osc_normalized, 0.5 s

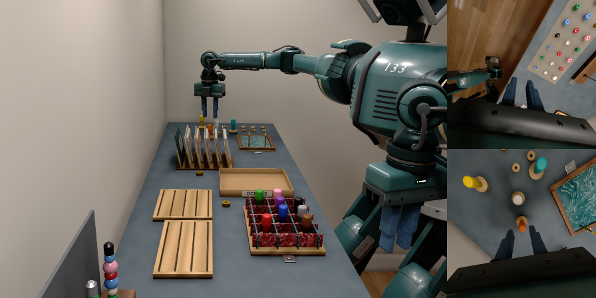R 330 -671 100, -2 0 -100, -81 58 1, 32. L 331 363 152, 1 0 -100, 100 1 1, 20. Base. Camera 738 783 466, -29 -90 -32, -95 30 2

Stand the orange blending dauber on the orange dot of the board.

[-0.003, -0.022, -0.075, 0.000, 0.000, 0.000, 0.43, 0.000, 0.000, 0.000, 0.000, 0.000, 0.000, 0.63, 0.000, 0.000, 0.000]
